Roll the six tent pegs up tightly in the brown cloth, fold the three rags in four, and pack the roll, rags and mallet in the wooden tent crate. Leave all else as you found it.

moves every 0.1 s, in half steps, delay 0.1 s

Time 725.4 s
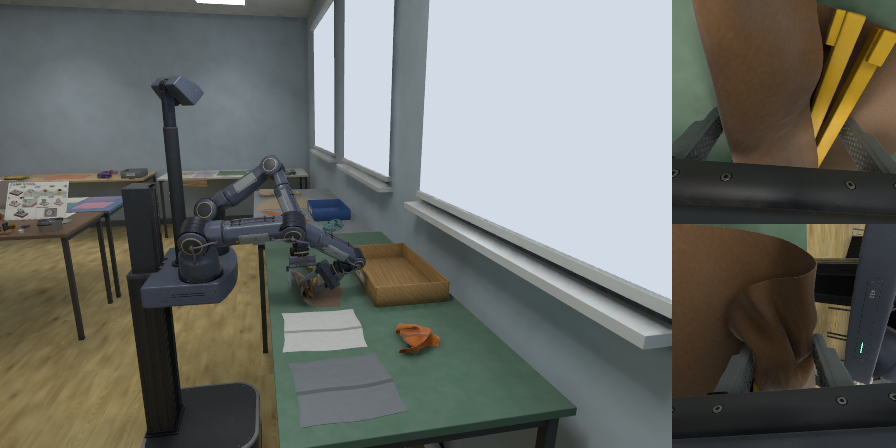C514 R470661628414551499449414491051e462590596 L468669648511595472598495519110e430550699

hold
hold
hold
hold
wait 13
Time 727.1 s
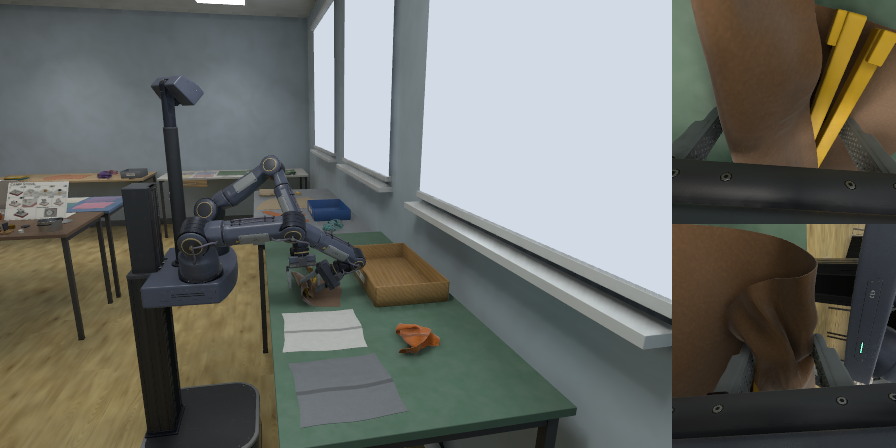C514 R470661628414551499449415491051e462590596 L468669648511595472598495519110e430550699

R496500499503500494500 L494498499
R494502501504500487500 L490500498500502502500
R492500499506500481500 L488500498
R490500498506500479500 L488500498
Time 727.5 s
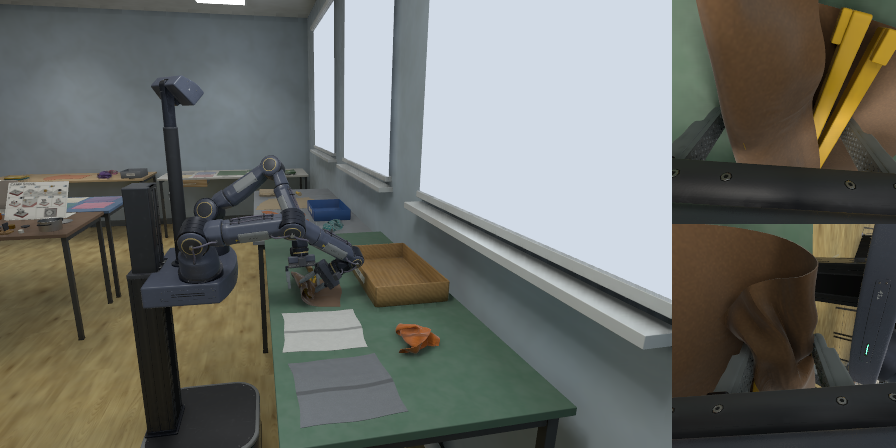C514 R469662629418557500444418489051e462587594 L467669648510596472598496518110e430550700

R490502498504500478500 L488498498
R492502499504500480500 L488498498
R492500499504500480500 L488498498
R492500499506500479500 L488498498
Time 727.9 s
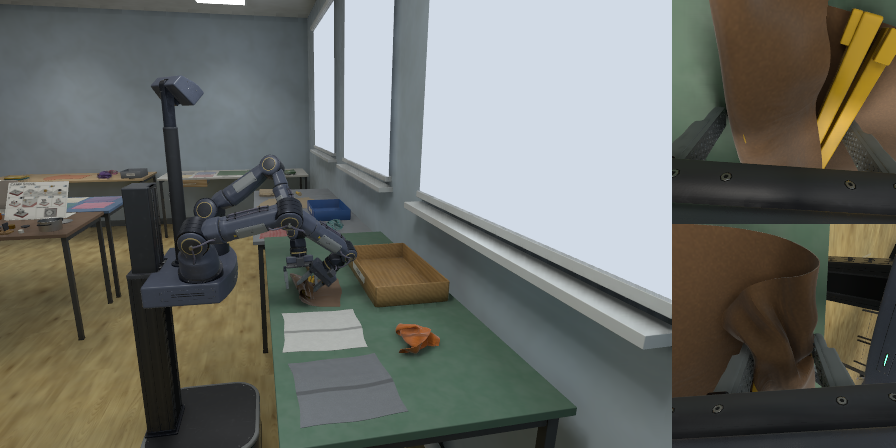C514 R468663628427569501432428487051e460577590 L465669647509596472598496518110e430550699

R492502499506500479500 L490498498
R494502499504500480500 L490498498
R494502499504500480500 L490500498
R494502501504500480500 L490500500
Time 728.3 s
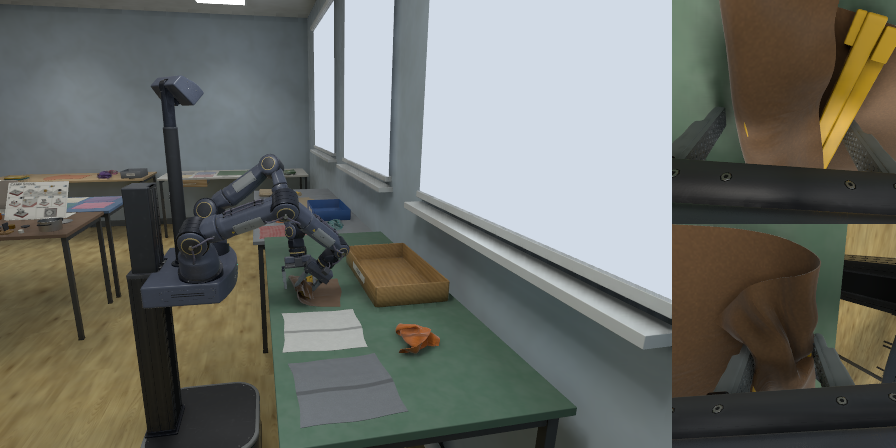C514 R467664628439579504422440485051e457568586 L463669647510595472598496518110e429549698

R494502501504500478500 L490498498
R494502499504500478500 L490498498
R494502499504500478500 L490498498
R494504499506500481500 L492498499
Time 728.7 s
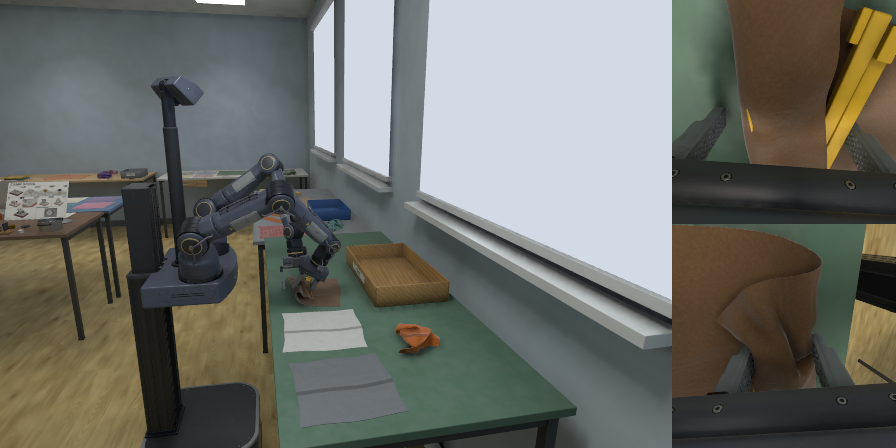C514 R465665628452587506413453483051e454561583 L461669647509595472598496518110e429548698

R494504499506500481500 L492498501
R494504499504500480500 L490500500
R494504499504500480500 L490500498
R494504501504500480500 L490498498
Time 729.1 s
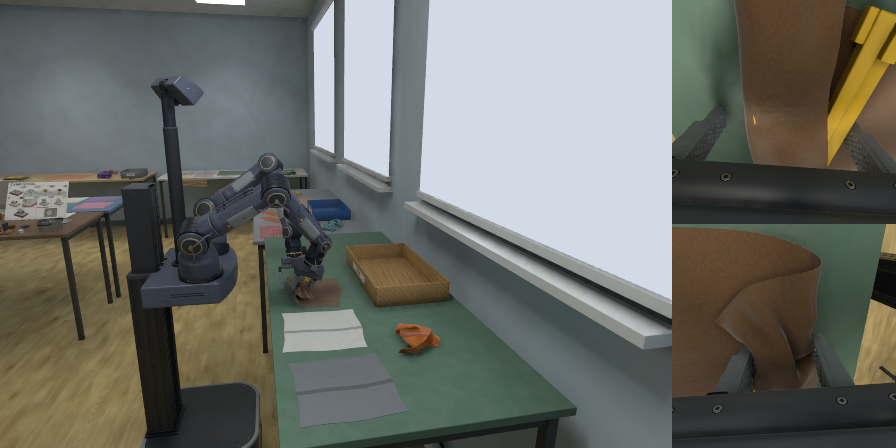C514 R465666627465593509407467482051e451555581 L460669646509596472598496518110e428548697

R496504499504502478500 L492498499
R494504499504500478500 L492498499
R494504499504500480500 L490500498
R496504501504500480500 L490498500
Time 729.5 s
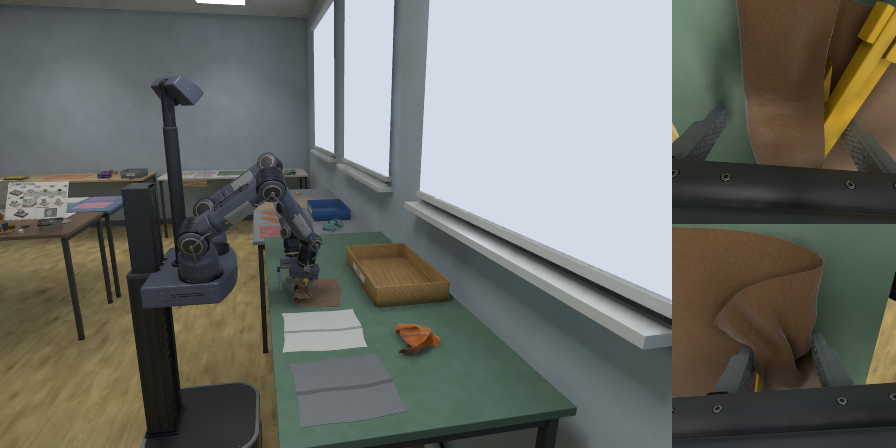C514 R464667627480597512403482481051e447550580 L459669646509595472598496518110e428547696

R496504501504500480500 L492498501
R494504499504500478500 L492498499
R494506499504500478500 L490500498
R496506499504500478500 L490500498
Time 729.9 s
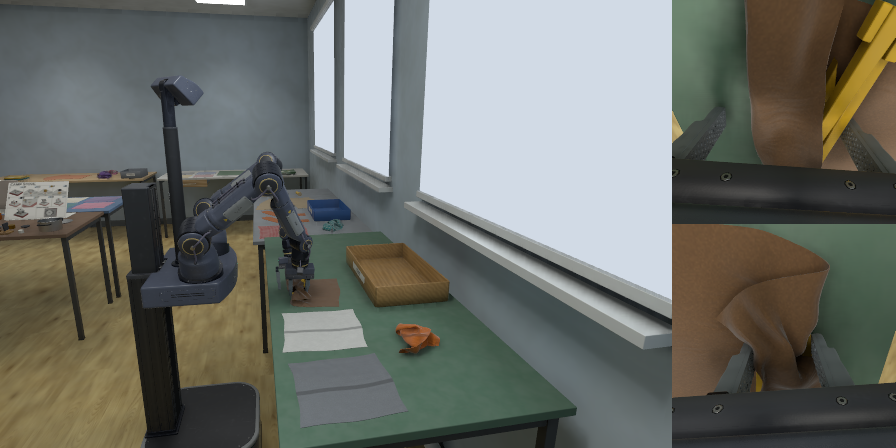C514 R463669627495599515402497481051e444545582 L457669646509596472598496518110e428546696

R496504499501500486500
hold
R498504500
R500504498500500500500
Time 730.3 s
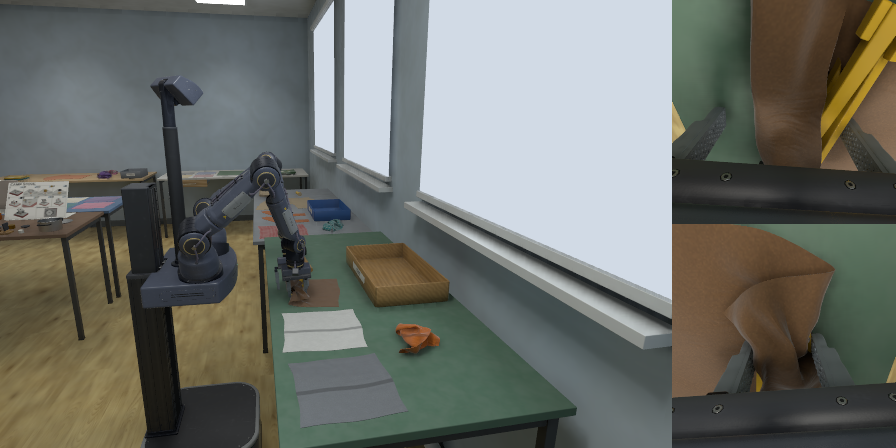C514 R463669627502599516402506481051e442542586 L456669646509595472598496518110e427546695

hold
hold
hold
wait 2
R498504500
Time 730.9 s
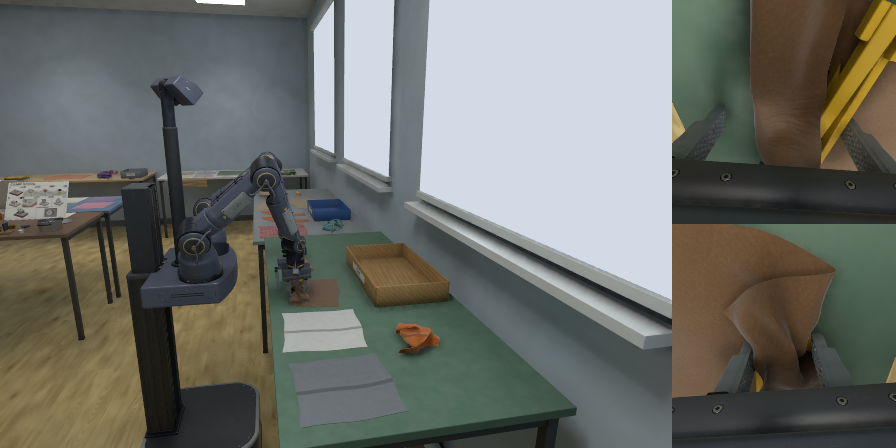C514 R463669627502599516402505481051e442542585 L456669646509595472598496518110e427546695

hold
hold
hold
hold
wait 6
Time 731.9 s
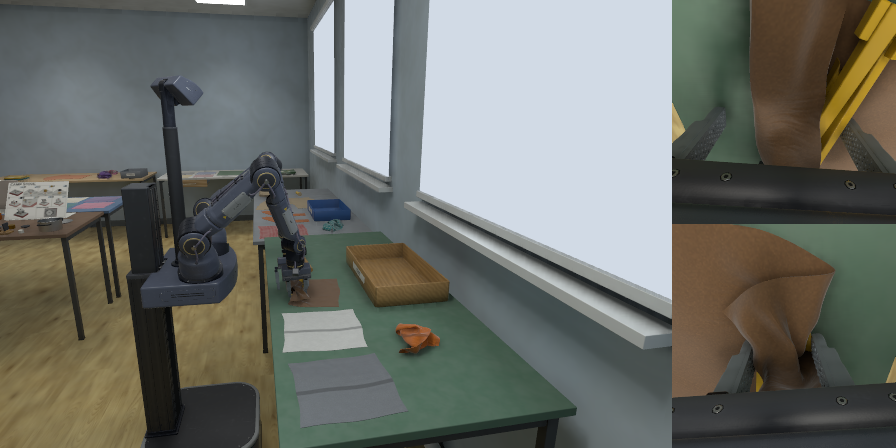C514 R463669627502599516402505481051e442542585 L456669646509595472598496518110e427546695

hold
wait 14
R500502500 L502498502498498498496
L508498503
R498500500 L511500504500500500496
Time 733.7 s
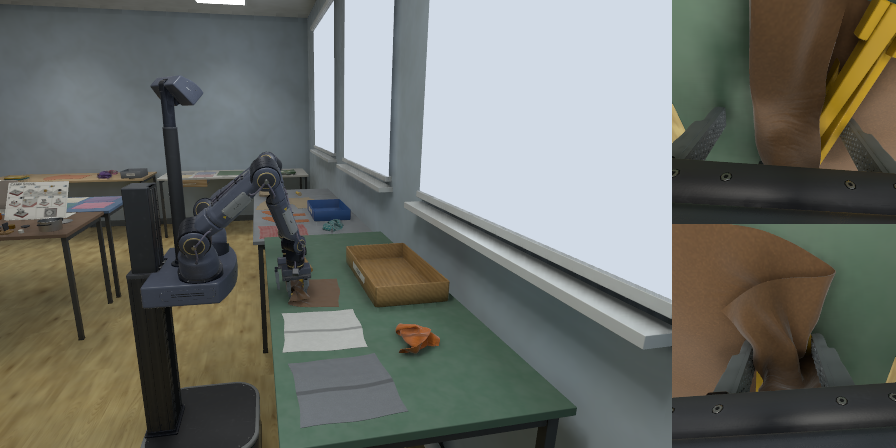C514 R463669627502599516402505481051e442542585 L457669646510595471598495518110e427546695

R498498500 L512500502
L508500501500500500496
hold
L498498502500500498496
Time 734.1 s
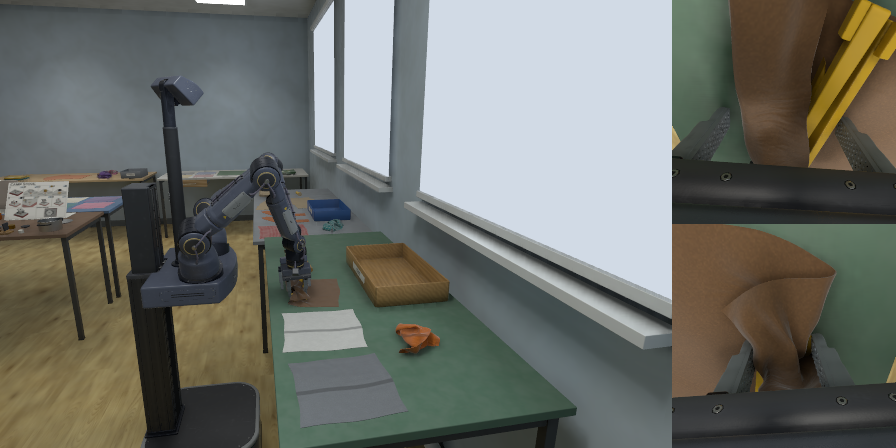C514 R463669627502599516402506481051e442542586 L459669646510595471598495519102e428547697

hold
L498498500500500500496
hold
L498500500500500500496
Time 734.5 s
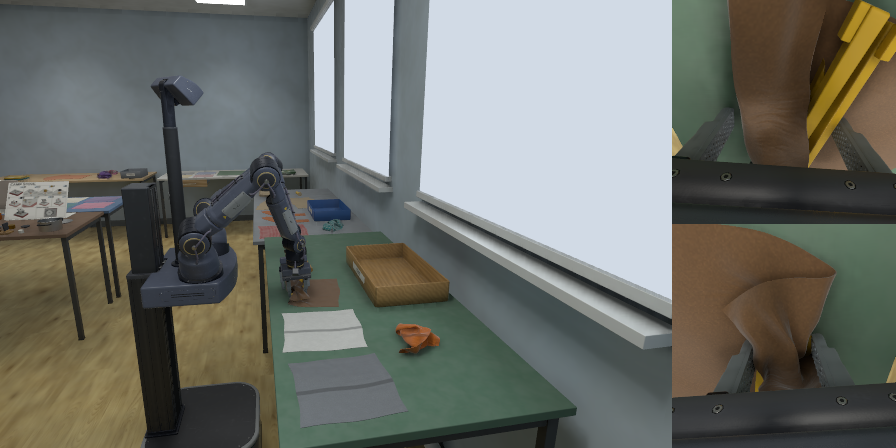C514 R463669627502599516402505481051e442542586 L459669646510595472598495519094e428547696

hold
L498500500500500500496
hold
L498498502500500500496
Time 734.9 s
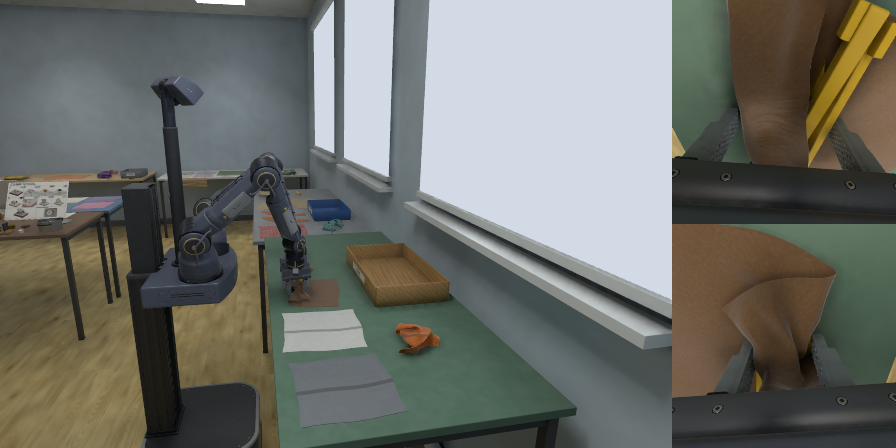C514 R463669627502599516402505481051e442542586 L459669646510595472598495519086e428547696

L498498502
L498500500500500500496
hold
L498500500500500500496
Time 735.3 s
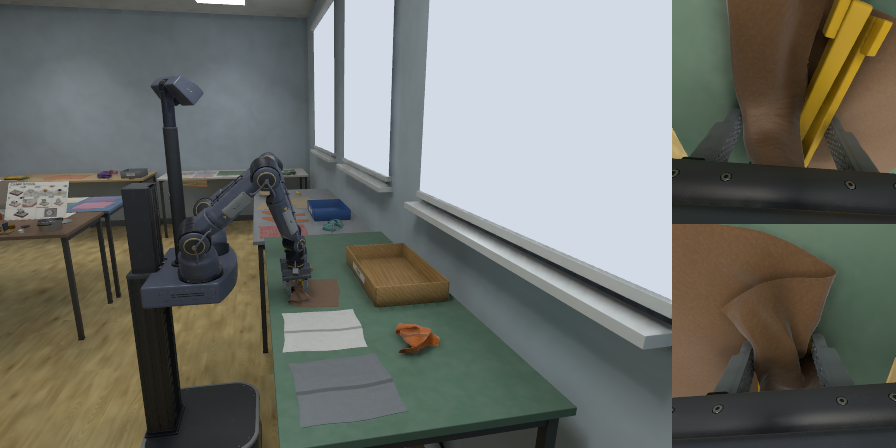C514 R463669627502599516402505481051e442542586 L459669646510595472598495519078e428547696

hold
L498500502500500500496
hold
L498500500500500500496
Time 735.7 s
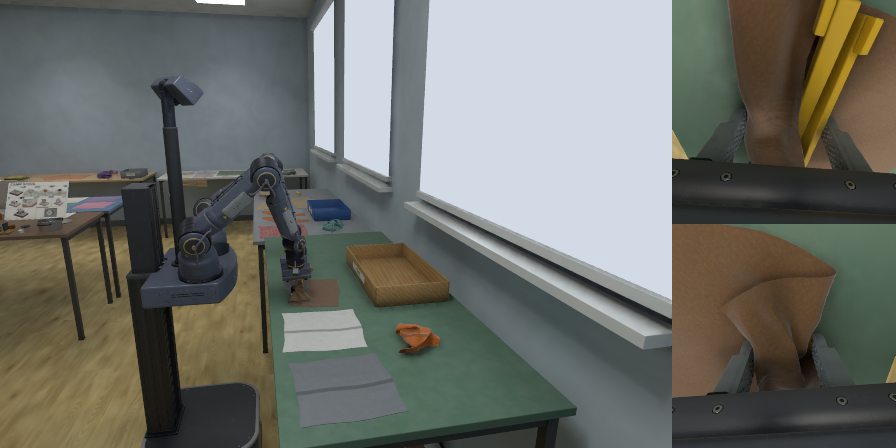C514 R463669627502599516402505481051e442542586 L459669646510595472598495519071e428547696

hold
L498500498500500500496
hold
L498500500500500498496
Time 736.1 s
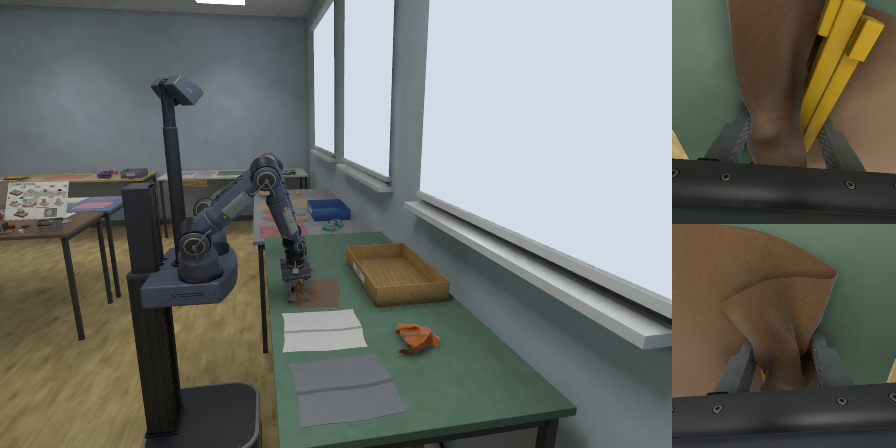C514 R463669627502599516402505481051e442542586 L459670646510595472598495518063e428547696

hold
L498500500500498500496
hold
L500500500500500500496
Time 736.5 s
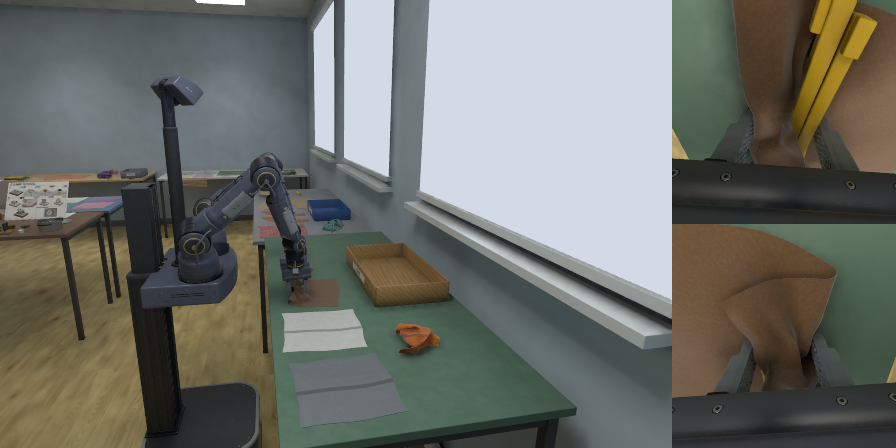C514 R463669627502599516402505481051e442542586 L459670646510595472598495519055e428547696

hold
L498500500500500498496
hold
L498500500500500500496
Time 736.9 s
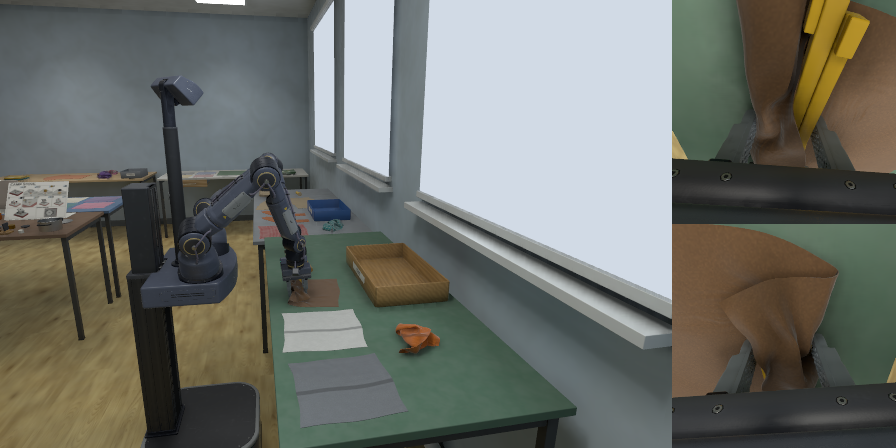C514 R463669627502599516402505481052e442542586 L459670646510595472598495519050e428547696

hold
L498500500500500500496
L498498500500500500505
hold
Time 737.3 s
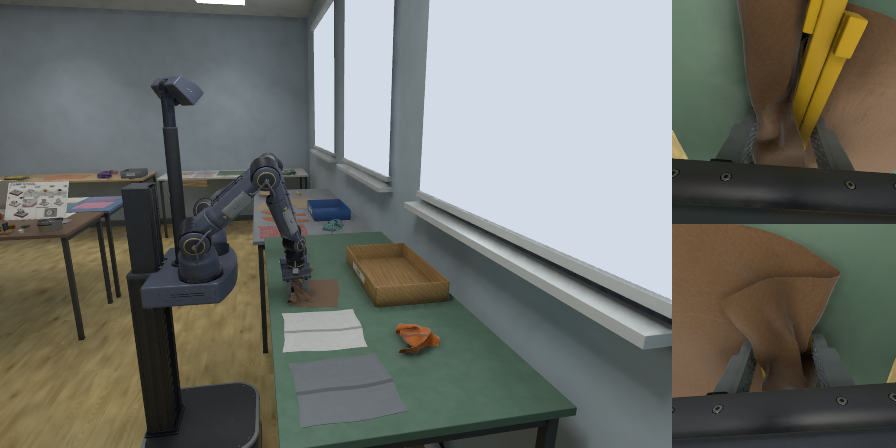C514 R463669627502599516402505481051e442542586 L459670646510596472598495519050e428547696

hold
hold
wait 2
L498500502498500500490
L498498502498500500514
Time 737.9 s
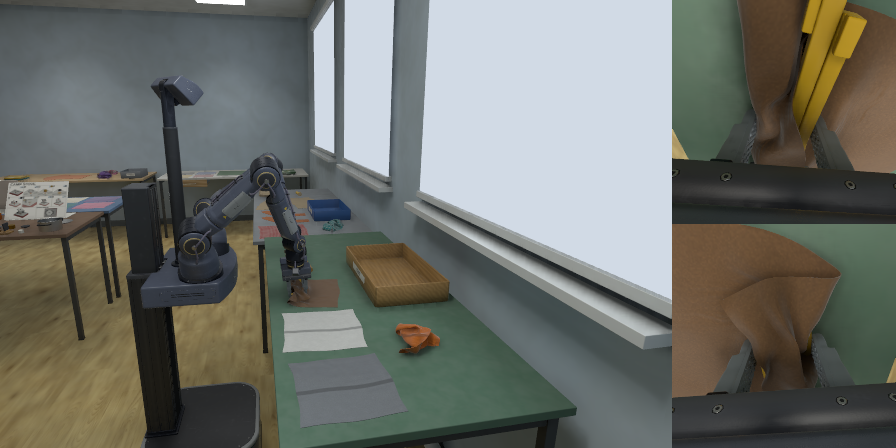C514 R463669627502599516402506481051e442542586 L459670646510596472598495519050e428547696

hold
L496498499
hold
hold
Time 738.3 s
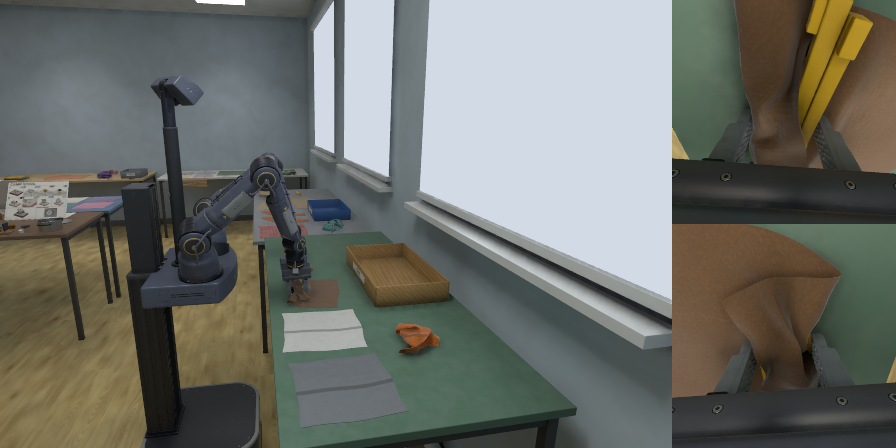C514 R463669627502599516402505481051e442542586 L459670646510595471598495519064e428547697

hold
hold
hold
hold
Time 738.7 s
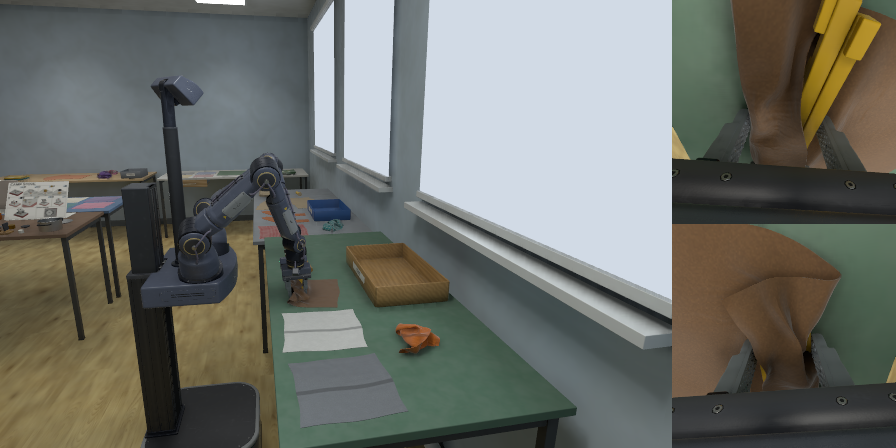C514 R463669627502599516402505481051e442542586 L459669646510595471598495519064e428547696

L497480504
L499462506
L499454506502500502500
L499460506501500504492
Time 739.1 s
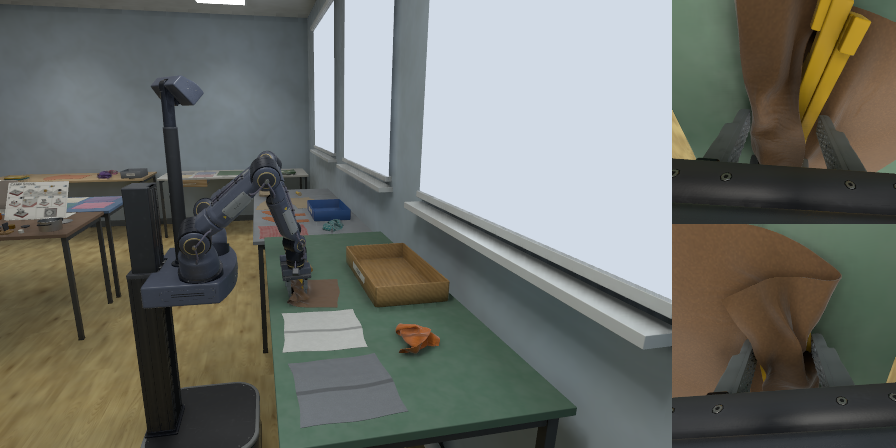C514 R463669627502599516402505481051e442542586 L459666647510595471598495519064e426545698

L499468516504500503500
L498480532508500503482
L499490540509500504500
L500494545511500504476
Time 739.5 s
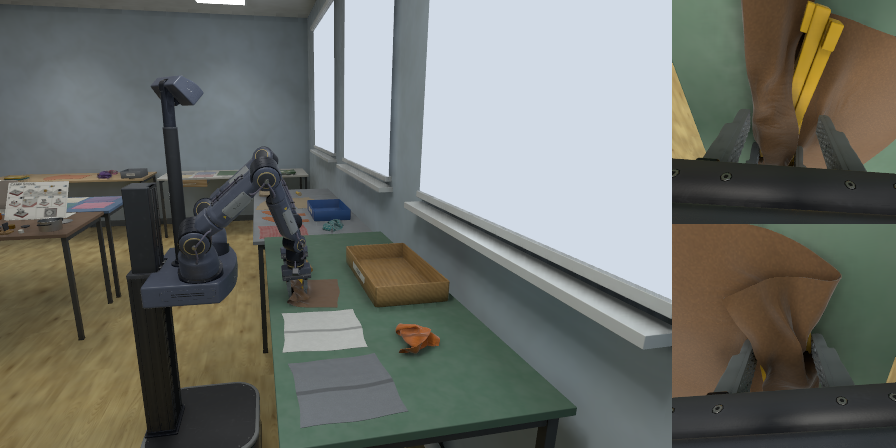C514 R463669627502599516402505481051e442542586 L459659650507596474598497518060e422541702

L500494547511500504500
L500494547511500504490
L500496547511502504500
L500498545511504504490
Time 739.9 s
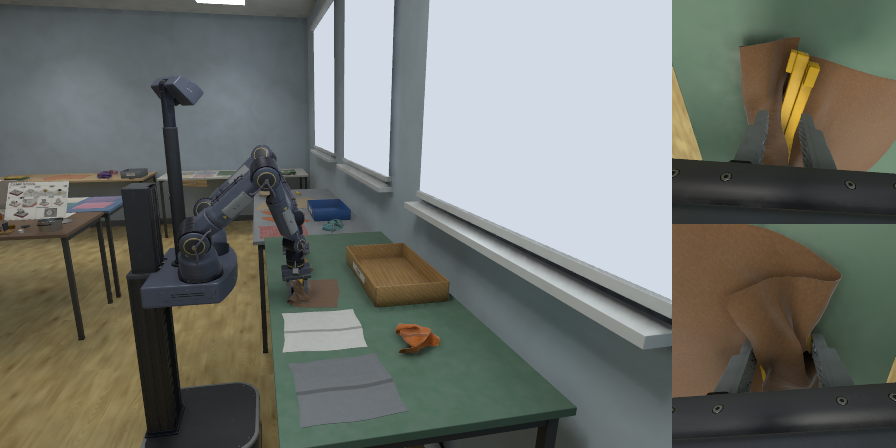C514 R463669627502599516402505481051e442542586 L459658660504598482598499518026e420539704

L498502546514506503500
L498506546514506503492
L498508546514508503500
L498508544514508503494
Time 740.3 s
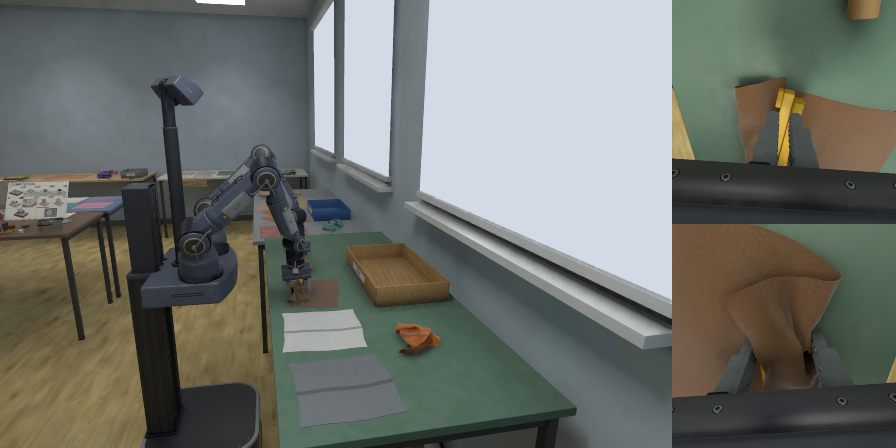C514 R463669627502599516402505481051e442542586 L459658670501600491599500515006e419539705

L497514538512506502500
L497520528508504499500
L497530518
L497534506
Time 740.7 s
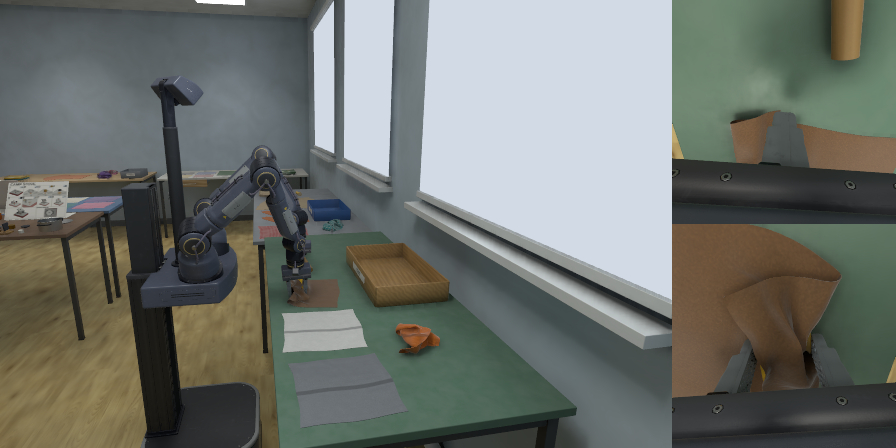C514 R463669627502599516402505481051e442542586 L459662678500600499599500510000e421540705

L498524500
L498508500
hold
L498498500
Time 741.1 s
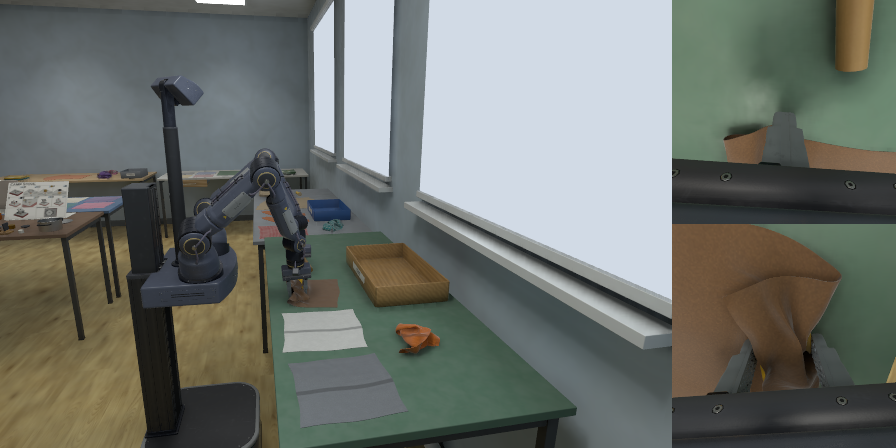C514 R463669627502599516402505481051e442542586 L459667679500600500600500510000e423543703

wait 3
L500498500
hold
L498498500
hold
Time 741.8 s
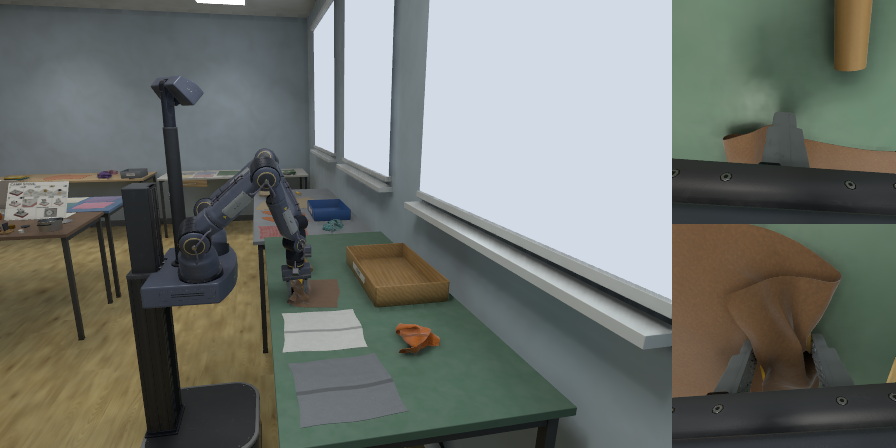C514 R463669627502599516402505481051e442542586 L459667679500600500600500510000e423543704

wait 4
L499498494
L498500489
L498500487
L498498489
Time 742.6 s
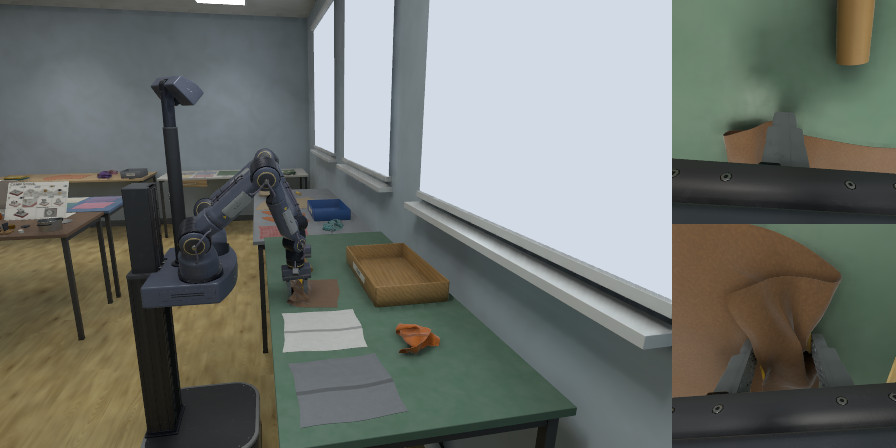C514 R463669627502599516402505481051e442542586 L459667677500600500600500510000e424543703

L498498489
L498500489
L500500490
L500498488
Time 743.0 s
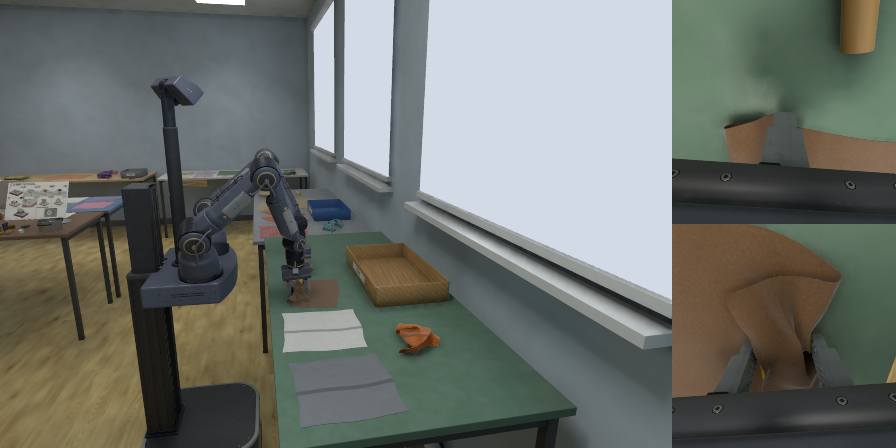C514 R463669627502599516402505481051e442542586 L459667675500600500600500510000e424543701

L498498487
L498498489
L498500489
L498500489
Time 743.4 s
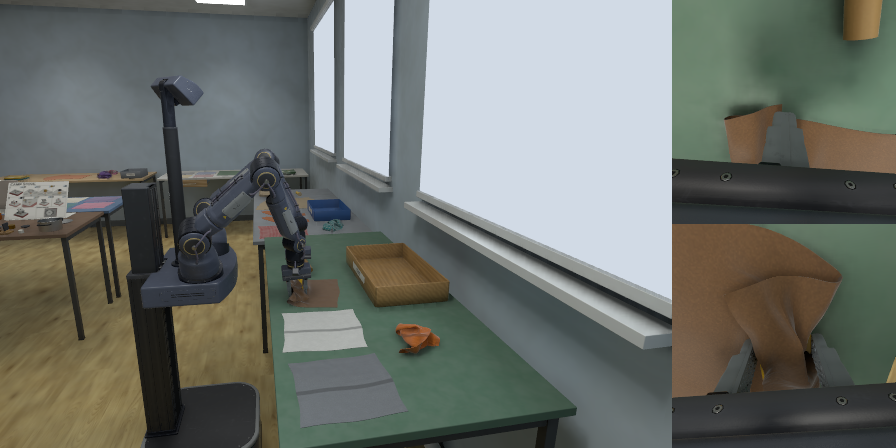C514 R463669627502599516402505481051e442542586 L460667673500600500600500510000e424543700

L498500489502502500500
L498498487
L498498487500500500500
L498498491
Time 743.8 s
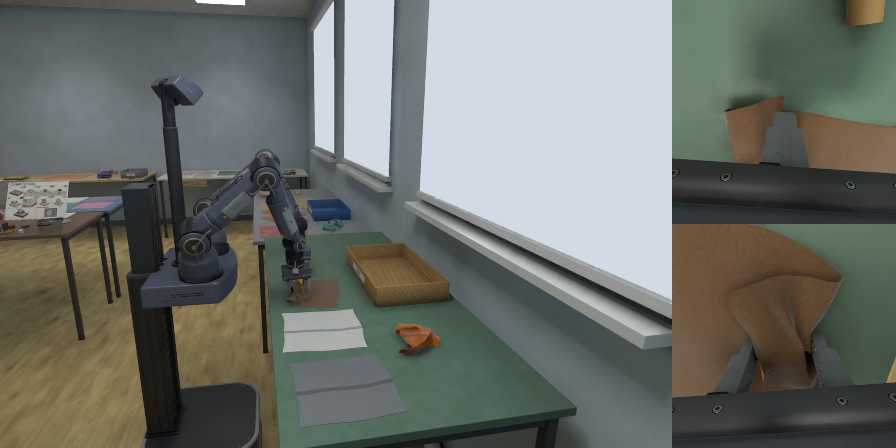C514 R463669627502599516402505481051e442542586 L460667670500600501600500509000e425543697

L499500496
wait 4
L498498502
hold
hold
hold
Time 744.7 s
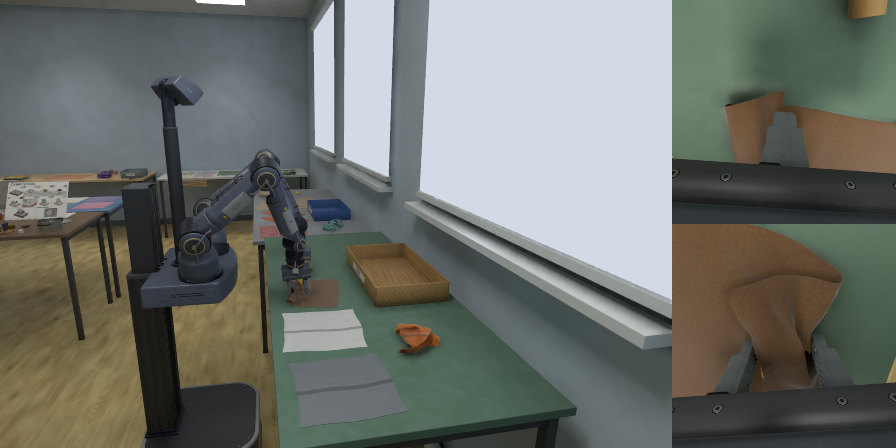C514 R463669627502599516402505481051e442542586 L460667669500600500600500509000e425543697

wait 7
L495488505498498502510
L494476509496496501514
L495466503494494499500
L495464493494494499526
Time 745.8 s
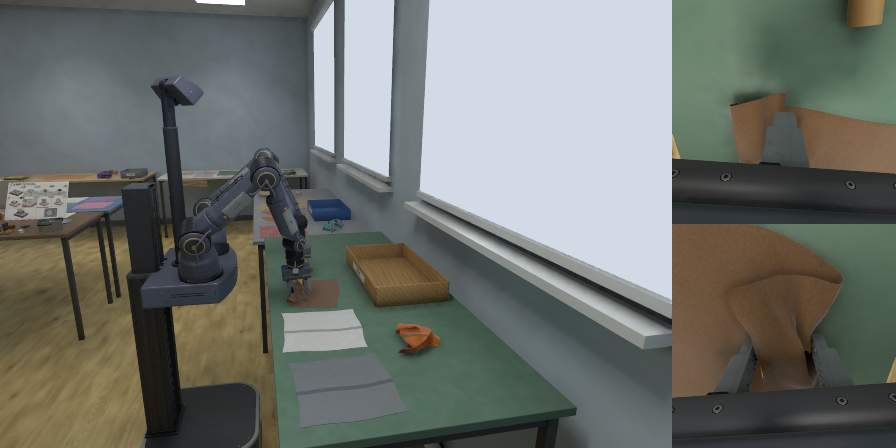C514 R463669627502599516402505481051e442542586 L459664670500600498599501511003e424542699

L495468483494494499500
L496474479492494499516
L498484469489496496500
L499492463487498496515
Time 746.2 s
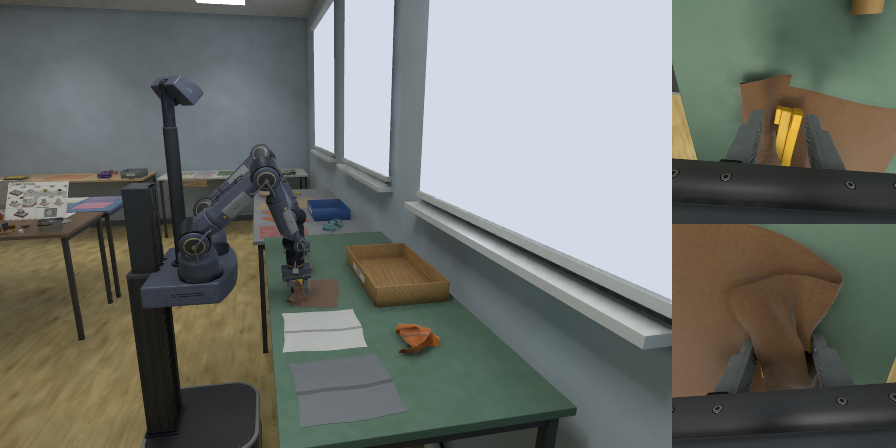C514 R463669627502599516402505481051e442542586 L459657667501600493599500516041e420538702

L497496459487498496500
L497496459489498496515
L497496459489498496500
L497496459487496496508
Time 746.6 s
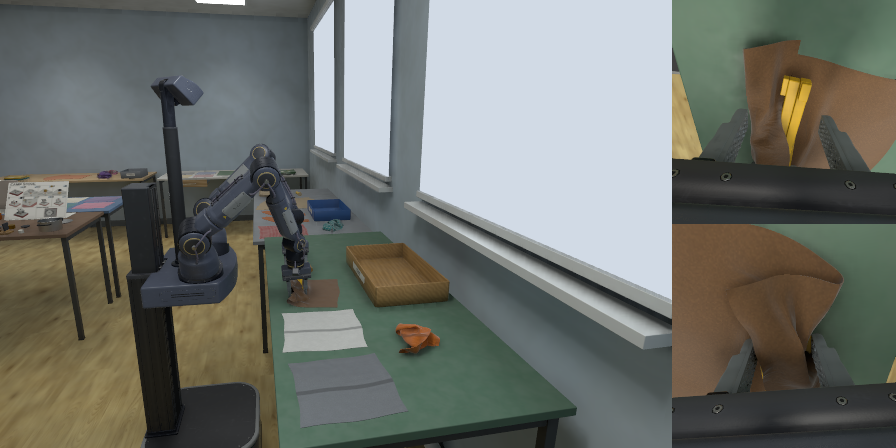C514 R463669627502599516402505481051e442542586 L459657658504599484599498517069e420538702

L497502459487498494500
L499510461489500494506
L499512461489500496500
L500512465491500496500
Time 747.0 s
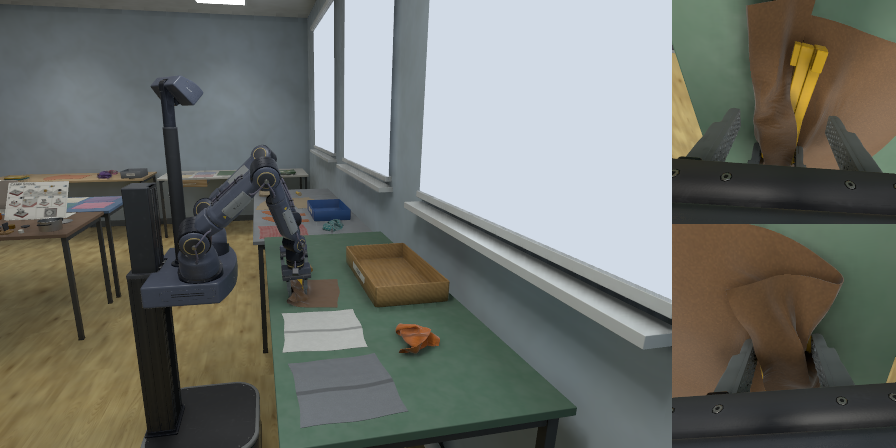C514 R463669627502599516402505481051e442542586 L458658649508597476598496518082e421539700

L500506480494500497500
L499502492
hold
hold
